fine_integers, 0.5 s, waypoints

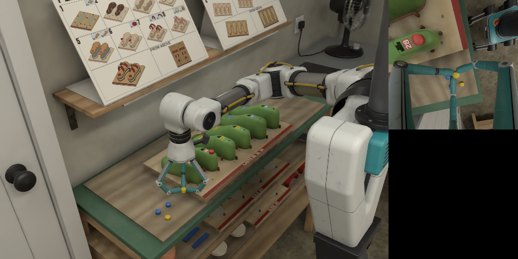R 465 35 41, 1 0 -100, -69 73 0, 10, tips 0 -5 166, 13 7 167, -13 7 167. Base. Camera -148 606 785, 59 -61 -53, -74 -67 -5
46453,3462,4085,-11584,29093,16,969,0,-497,16635,1265,670,16709,-1267,694,16737,0,0,0

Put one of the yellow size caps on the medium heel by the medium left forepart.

47237,-7692,9986,-11611,29125,-6,0,0,-379,16552,762,542,16488,-697,510,16466,-6,14,-1
